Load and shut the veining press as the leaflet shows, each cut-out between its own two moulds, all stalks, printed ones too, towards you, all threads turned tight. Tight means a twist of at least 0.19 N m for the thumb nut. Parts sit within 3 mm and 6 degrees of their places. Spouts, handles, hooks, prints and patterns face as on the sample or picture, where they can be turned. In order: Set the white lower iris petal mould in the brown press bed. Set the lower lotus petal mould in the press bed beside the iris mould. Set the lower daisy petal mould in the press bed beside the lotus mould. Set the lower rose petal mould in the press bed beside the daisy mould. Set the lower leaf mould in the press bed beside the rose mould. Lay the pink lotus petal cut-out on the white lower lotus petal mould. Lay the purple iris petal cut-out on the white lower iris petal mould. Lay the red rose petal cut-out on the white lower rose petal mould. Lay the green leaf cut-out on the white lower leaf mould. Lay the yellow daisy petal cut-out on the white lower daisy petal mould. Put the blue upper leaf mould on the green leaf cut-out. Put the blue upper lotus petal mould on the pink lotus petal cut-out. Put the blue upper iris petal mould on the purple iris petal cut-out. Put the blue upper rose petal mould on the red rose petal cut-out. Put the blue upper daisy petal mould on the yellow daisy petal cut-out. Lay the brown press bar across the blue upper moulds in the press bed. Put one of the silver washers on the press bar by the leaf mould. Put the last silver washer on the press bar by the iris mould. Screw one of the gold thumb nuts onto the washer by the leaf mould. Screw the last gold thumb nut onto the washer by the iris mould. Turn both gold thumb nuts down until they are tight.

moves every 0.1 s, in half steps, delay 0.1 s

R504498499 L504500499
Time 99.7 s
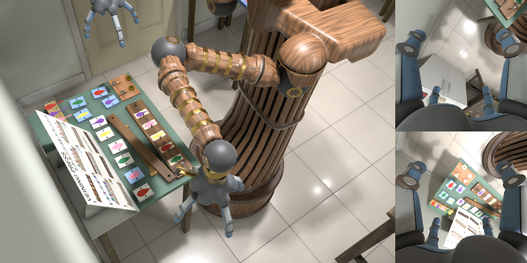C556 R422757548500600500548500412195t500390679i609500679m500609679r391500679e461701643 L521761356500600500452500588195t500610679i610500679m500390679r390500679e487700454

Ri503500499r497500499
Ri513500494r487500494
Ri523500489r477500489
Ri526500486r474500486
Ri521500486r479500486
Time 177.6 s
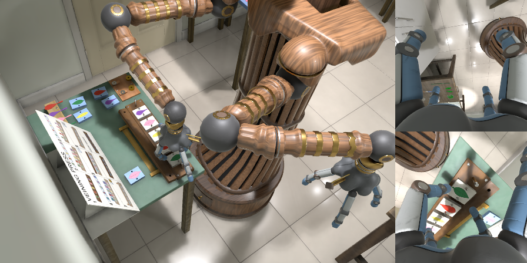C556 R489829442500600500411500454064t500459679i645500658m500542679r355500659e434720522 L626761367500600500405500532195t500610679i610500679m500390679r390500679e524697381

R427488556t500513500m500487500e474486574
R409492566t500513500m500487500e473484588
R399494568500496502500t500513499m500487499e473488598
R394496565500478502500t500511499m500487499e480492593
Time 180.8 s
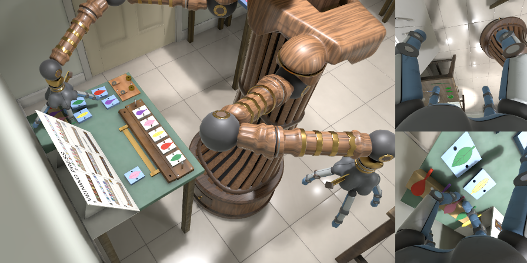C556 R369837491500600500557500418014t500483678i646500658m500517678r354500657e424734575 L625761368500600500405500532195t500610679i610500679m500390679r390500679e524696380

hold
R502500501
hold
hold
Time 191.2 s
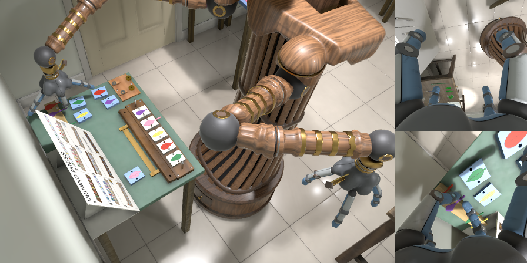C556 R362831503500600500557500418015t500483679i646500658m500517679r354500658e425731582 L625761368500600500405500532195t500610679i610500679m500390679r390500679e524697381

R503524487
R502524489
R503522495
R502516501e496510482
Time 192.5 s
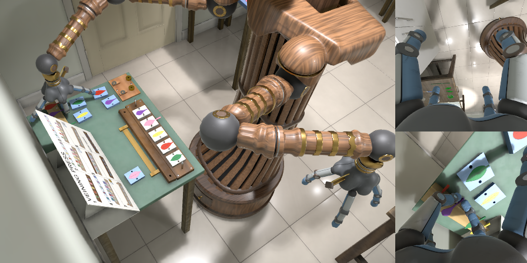C556 R363838501500600500557500418004t500488679i646500658m500512680r354500658e425734579 L625761368500600500405500532195t500610679i610500679m500390679r390500679e524697381

Rt500502500m500498499
R500496502t500501498i498500502m500496497r502500502
R500486502i496500503r504500503
R502476501i496500504r505500504
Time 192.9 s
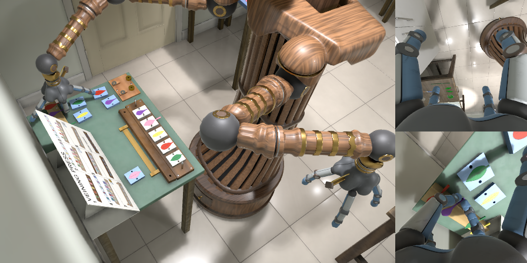C556 R362837501500600500557500418003t500488679i644500659m500511679r356500659e425734579 L625761368500600500405500532195t500610679i610500679m500390679r390500679e524697381

R502474501i496500503m500498499r504500503
R502476501
R500484502
hold
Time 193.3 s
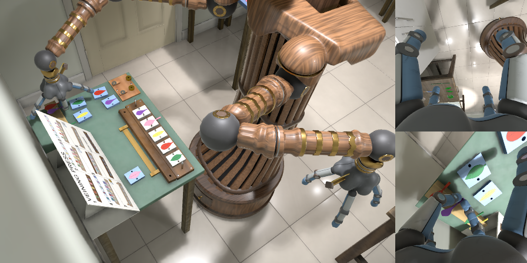C556 R362832501500600500557500418003t500488679i640500662m500511679r360500662e425732580 L625761368500600500405500532195t500610679i610500679m500390679r390500679e524697381

Ri499500501r501500501
hold
R502496501
R509480502
R519460502
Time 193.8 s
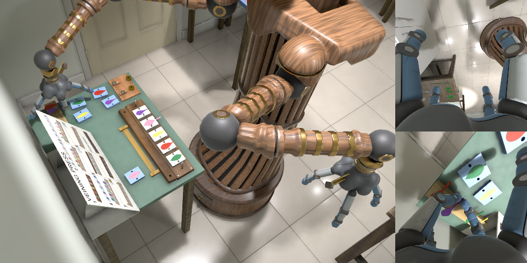C556 R363832501500600500557500418003t500488679i639500663m500511679r360500663e425731581 L625761368500600500405500532195t500610679i610500679m500390679r390500679e524697381

R550448503e506458525
R581446506e509450537
R607454508e513452546
R621468509e514458544
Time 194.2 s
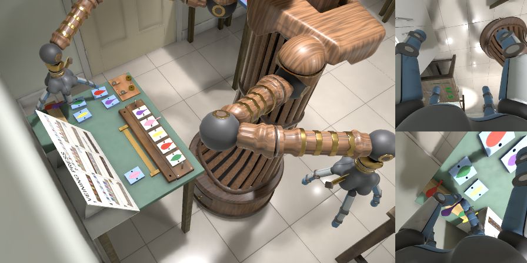C556 R375821502499600500557500418003t500488679i639500663m500511679r360500663e427720590 L625761368500600500405500532195t500610679i610500679m500390679r390500679e524696381

R627480510e515464540
R629488509501498496500e513472532
R629494509e510482524
R629498509e509482521
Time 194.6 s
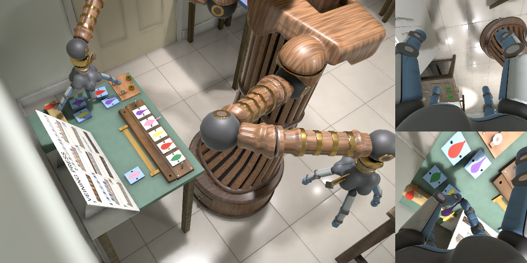C556 R402817503499600500557501418003t500488679i639500663m500511679r360500663e431711599 L625761368500600500405500532195t500610679i610500679m500390679r390500679e524697381

R631502509e507486513
R631506509e505490503
R631512507e500498500
R629518507e496504491
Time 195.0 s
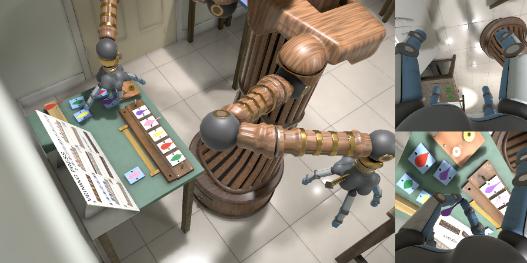C556 R431818505499600500557501418003t500488679i639500663m500511679r360500663e433708601 L625761368500600500405500532195t500610679i610500679m500390679r390500679e524697381

R623528509e491514479
R612540507501498498500e484528475
R583548505e483540471
R552552504e484542477
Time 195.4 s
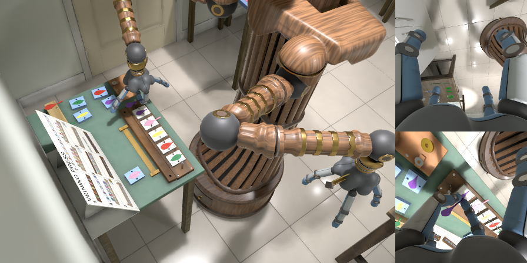C556 R456825506500600501558501419003t500488679i639500663m500511679r360500663e430712596 L626761368500600500405500532195t500610679i610500679m500390679r390500679e524697381

R526542504e490532484
R511526504e494522493
R502510501
hold
